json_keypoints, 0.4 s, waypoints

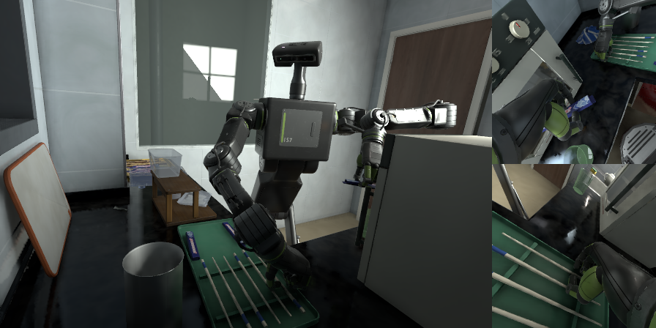R 544 -176 808, -8 -1 -100, -27 96 1, 5, tips 17 32 106, 18 62 108, 6 43 74, -10 40 66, -21 39 60. L 368 101 1004, -9 -12 -99, -96 29 5, 8, tips 18 -30 107, 18 -63 108, 6 -44 67, -10 -42 58, -21 -41 53. Base. Camera 1013 -373 1214, -96 18 -23, 16 98 7
{"right": {"points": [553.6, -174.9, 927.5, 547.7, -188.6, 807.8, 540.9, -164.0, 808.0], "thumb": [17.2, 32.0, 106.4], "index": [17.8, 61.8, 108.0], "middle": [6.3, 43.2, 74.2], "ring": [-9.8, 40.2, 66.2], "little": [-21.4, 39.1, 59.6]}, "left": {"points": [378.5, 116.4, 1122.4, 354.2, 105.5, 1004.5, 381.2, 97.4, 1003.1], "thumb": [17.9, -30.3, 106.7], "index": [18.3, -62.7, 108.3], "middle": [6.5, -44.3, 66.8], "ring": [-10.1, -42.2, 58.5], "little": [-21.3, -40.8, 53.3]}, "base": [0.0, 0.0, 0.000]}

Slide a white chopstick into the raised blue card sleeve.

{"right": {"points": [553.6, -172.4, 927.0, 546.9, -185.4, 807.5, 541.5, -166.2, 807.4], "thumb": [17.2, 36.4, 106.4], "index": [19.2, 53.2, 108.2], "middle": [6.1, 43.6, 73.9], "ring": [-9.8, 40.2, 66.4], "little": [-21.1, 39.1, 59.9]}, "left": {"points": [378.1, 116.1, 1122.3, 356.0, 104.8, 1004.3, 379.3, 97.8, 1003.1], "thumb": [17.9, -32.8, 105.2], "index": [18.7, -59.0, 106.6], "middle": [6.5, -44.2, 66.2], "ring": [-10.1, -42.1, 57.7], "little": [-20.8, -40.8, 53.5]}, "base": [-0.4, -0.1, 0.000]}
